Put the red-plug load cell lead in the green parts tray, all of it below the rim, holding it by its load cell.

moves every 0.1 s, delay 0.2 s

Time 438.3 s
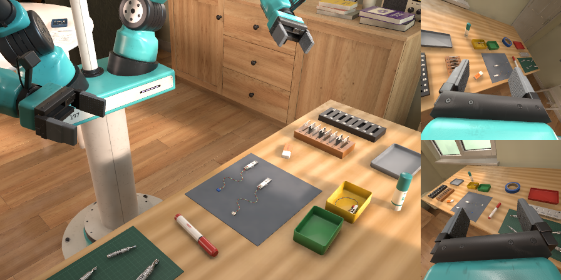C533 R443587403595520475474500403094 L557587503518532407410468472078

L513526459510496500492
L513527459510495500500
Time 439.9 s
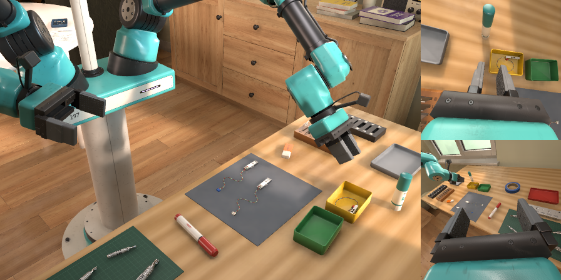C533 R443587403595521475474500403094 L581632433552568448431498428027

L502503496500499499497
hold
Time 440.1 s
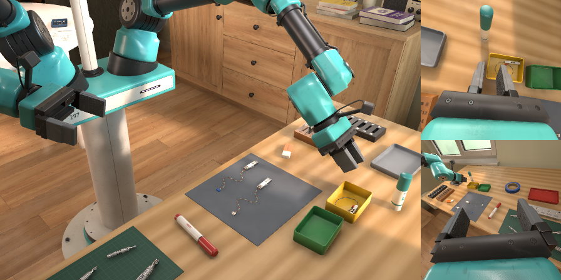C533 R443587403595521475474500403094 L582634429554569451433500426027

hold
hold
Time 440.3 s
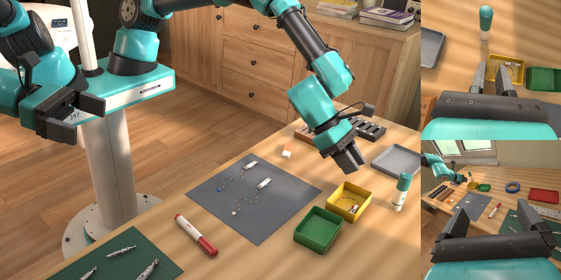C533 R443587403595520475474500403094 L583635429555568452434500425024

hold
L503504498
L507509496
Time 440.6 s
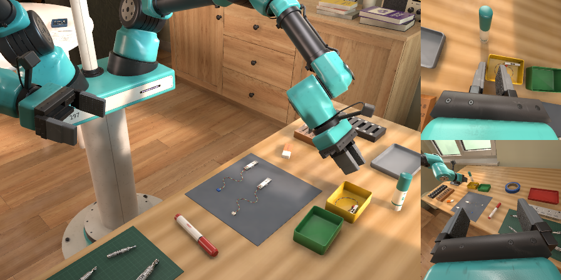C533 R443587403595520475474500403094 L583635429555568452434500425024

L510514495
L510516494
